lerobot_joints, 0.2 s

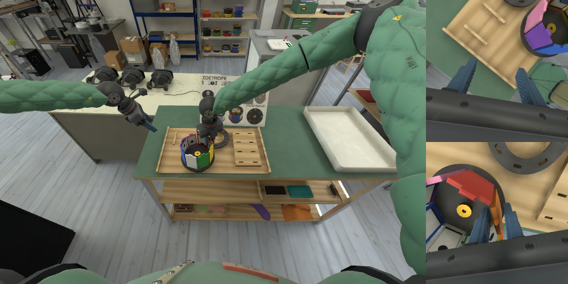R joints 105 18 -128 108 -89 53 58, 680 23 140, 3 2 -100, 46 -89 0, 22. L joints 105 64 -122 118 -87 44 -13, 704 287 228, 21 -40 -89, -88 -47 0, 64. Torso joints 886. Base. Head 0 48. Camera 145 5 743, 66 0 -75, 1 -100 0
{"right_j1.pos": 104.6, "right_j2.pos": 18.2, "right_j3.pos": -128.4, "right_j4.pos": 108.3, "right_j5.pos": -88.7, "right_j6.pos": 52.7, "right_j7.pos": 58.2, "right_grip.pos": 20, "left_j1.pos": 105.3, "left_j2.pos": 64.3, "left_j3.pos": -121.9, "left_j4.pos": 117.9, "left_j5.pos": -87.0, "left_j6.pos": 44.2, "left_j7.pos": -13.0, "left_grip.pos": 58, "t1.pos": 886.0, "forward.pos": 0.0, "left.pos": 0.0, "turn_left.pos": 0.0, "pan.pos": 0.4, "tilt.pos": 47.9}

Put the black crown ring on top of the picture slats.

{"right_j1.pos": 106.1, "right_j2.pos": 18.9, "right_j3.pos": -127.3, "right_j4.pos": 109.2, "right_j5.pos": -87.2, "right_j6.pos": 53.9, "right_j7.pos": 57.6, "right_grip.pos": 20, "left_j1.pos": 105.3, "left_j2.pos": 64.3, "left_j3.pos": -121.9, "left_j4.pos": 117.9, "left_j5.pos": -87.1, "left_j6.pos": 44.2, "left_j7.pos": -13.0, "left_grip.pos": 58, "t1.pos": 886.0, "forward.pos": 0.0, "left.pos": 0.0, "turn_left.pos": 0.0, "pan.pos": 0.4, "tilt.pos": 47.9}
